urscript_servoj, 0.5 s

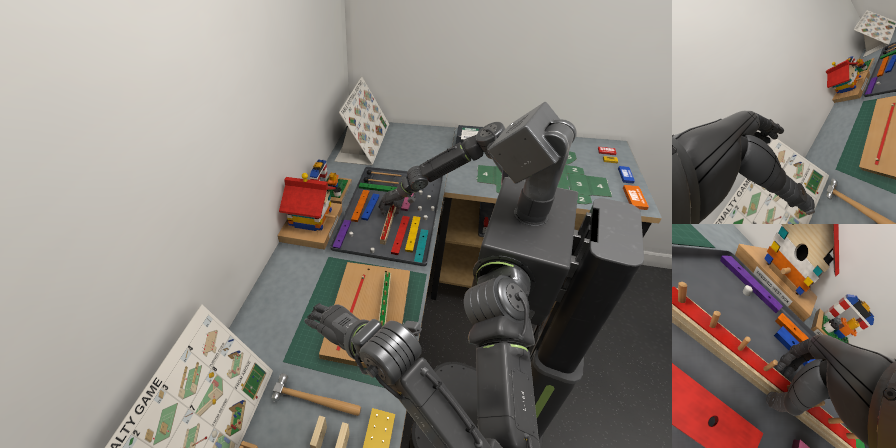R joints 84 69 -119 89 69 -19 27, 525 -399 807, 0 1 -100, 98 18 0, 29, tips 13 19 104, 20 60 106, 5 60 105, -8 34 56, -18 32 50. L joints 128 116 -84 127 110 -75 -6, 331 401 1181, 32 -13 -94, -86 37 -34, 81, tips 13 10 103, 18 -89 104, 3 -90 105, -11 -90 102, -24 -88 86. Torso joints 722. Base. Camera 90 776 1845, 38 -65 -66, -89 -45 -7
servoj([1.4580, 1.2099, -2.0824, 1.5566, 1.1956, -0.3302, 0.4754]) # right
rq_move(164) # right
set_thumb([0.013, 0.019, 0.104]) # right
set_index([0.020, 0.060, 0.106]) # right
set_middle([0.005, 0.060, 0.105]) # right
set_ring([-0.008, 0.034, 0.056]) # right
set_little([-0.018, 0.032, 0.050]) # right
servoj([2.2348, 2.0333, -1.4715, 2.2224, 1.9125, -1.3074, -0.1119]) # left
rq_move(0) # left
set_thumb([0.013, 0.010, 0.103]) # left
set_index([0.018, -0.089, 0.104]) # left
set_middle([0.003, -0.090, 0.105]) # left
set_ring([-0.011, -0.090, 0.102]) # left
set_little([-0.024, -0.088, 0.086]) # left
set_torso([0.722])
set_base([0.000, 0.000, 0.0000])

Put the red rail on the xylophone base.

rq_move(243) # right
set_thumb([0.014, 0.031, 0.104]) # right
set_index([0.017, 0.050, 0.105]) # right
set_middle([0.003, 0.049, 0.105]) # right
set_ring([-0.009, 0.034, 0.056]) # right
set_little([-0.018, 0.033, 0.050]) # right
